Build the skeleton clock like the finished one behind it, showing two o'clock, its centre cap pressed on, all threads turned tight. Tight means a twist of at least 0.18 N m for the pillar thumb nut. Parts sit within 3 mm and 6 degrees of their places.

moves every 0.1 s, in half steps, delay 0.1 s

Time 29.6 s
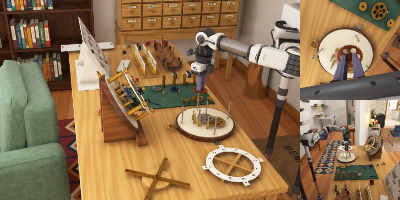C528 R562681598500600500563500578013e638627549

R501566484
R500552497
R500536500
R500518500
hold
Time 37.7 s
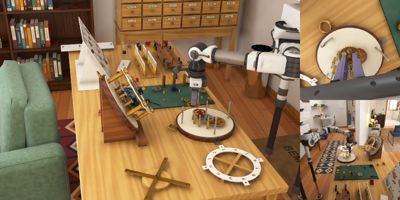C528 R554690590499600500511500599012e634626550

R503516497
hold
hold
hold
R499502501
R500504500
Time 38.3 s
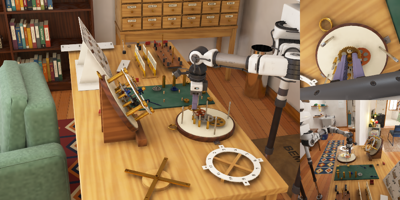C528 R555693589499600500511501599012e635628550

R500508500
R500512500500502500500
R500518500
R500524500
R500528500
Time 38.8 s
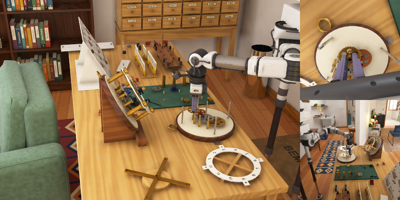C528 R555696589500600500512501599012e635629550

R500526500
R500516500
hold
hold
R501502501501500499512
hold
